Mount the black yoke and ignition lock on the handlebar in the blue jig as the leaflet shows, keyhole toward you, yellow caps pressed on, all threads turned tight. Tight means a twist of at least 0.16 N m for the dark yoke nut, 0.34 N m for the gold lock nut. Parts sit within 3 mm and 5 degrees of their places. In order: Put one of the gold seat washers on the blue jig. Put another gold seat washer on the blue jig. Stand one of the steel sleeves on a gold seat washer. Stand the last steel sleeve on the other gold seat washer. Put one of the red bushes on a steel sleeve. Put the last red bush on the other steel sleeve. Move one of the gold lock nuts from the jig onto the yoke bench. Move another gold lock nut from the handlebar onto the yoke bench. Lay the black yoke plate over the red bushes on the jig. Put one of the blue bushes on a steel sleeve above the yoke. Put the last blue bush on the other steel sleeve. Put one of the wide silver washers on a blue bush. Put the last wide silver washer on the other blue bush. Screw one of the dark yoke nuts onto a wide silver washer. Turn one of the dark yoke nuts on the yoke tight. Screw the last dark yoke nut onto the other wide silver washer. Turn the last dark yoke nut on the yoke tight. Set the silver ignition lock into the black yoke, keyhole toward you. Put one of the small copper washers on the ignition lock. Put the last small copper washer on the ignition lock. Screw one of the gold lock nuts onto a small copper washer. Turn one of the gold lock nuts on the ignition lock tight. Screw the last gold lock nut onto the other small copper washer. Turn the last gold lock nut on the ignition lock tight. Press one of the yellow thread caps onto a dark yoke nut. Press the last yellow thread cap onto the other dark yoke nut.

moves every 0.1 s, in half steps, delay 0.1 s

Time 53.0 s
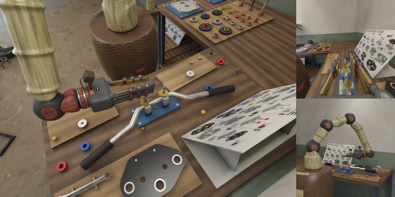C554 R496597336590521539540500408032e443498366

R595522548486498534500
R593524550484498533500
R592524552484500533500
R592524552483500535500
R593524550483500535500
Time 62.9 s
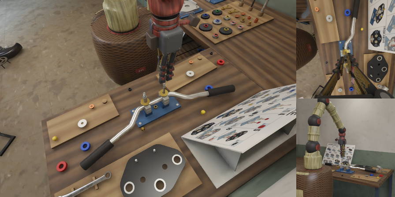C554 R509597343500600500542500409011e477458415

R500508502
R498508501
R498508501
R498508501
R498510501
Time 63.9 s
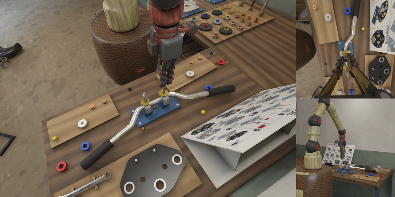C554 R509602343500600500542500409011e478460412

R498508501
R498508501
R498508501
R498510501
R498510501
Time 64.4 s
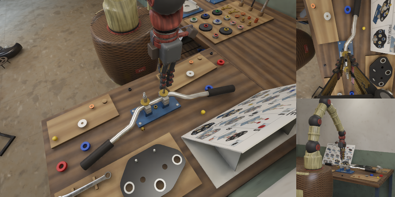C554 R509605343500600500542500409011e479461410

R498510501
R498508501
R498508501
R498508501
R498508501
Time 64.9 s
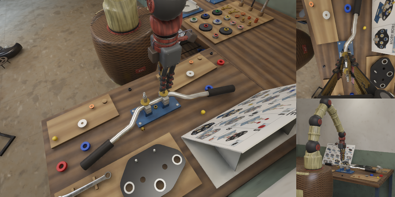C554 R509608343500600500542500409011e480462408

R498508501
R498510501
R498510501
R498508501
R498504501
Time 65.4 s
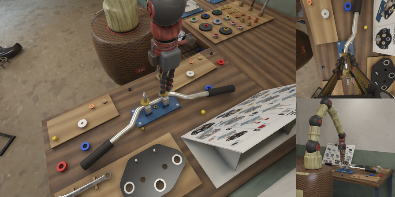C554 R509612343500600500542500409011e481464406

hold
hold
hold
R498498501500500498539
hold
hold
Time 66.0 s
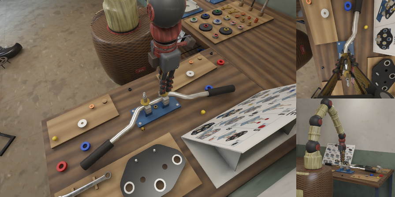C554 R509613343500600500542500409011e481464405

hold
hold
R498496501
hold
hold
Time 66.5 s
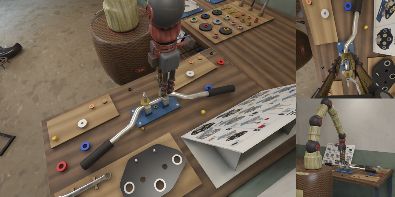C554 R509613343500600500542500409035e481464405

hold
hold
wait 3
R498496501
R498480501
R498450501
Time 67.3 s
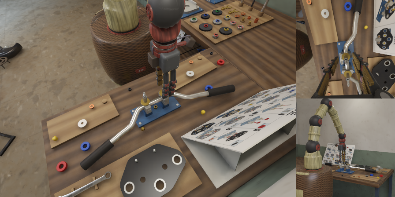C554 R509612343500600500542500409050e481464405

R513440514
R540454537
R564484557
R579508565
R582524570
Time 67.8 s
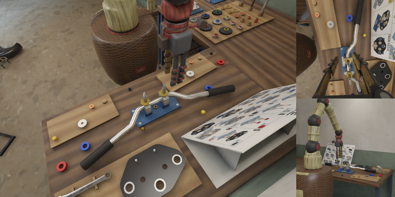C554 R518603351500600500543500409050e480460414

R583528572e549508502
R581528572e551510502
R581526572500500498500e553512503
R579528571e554518505
R581526572e556520508
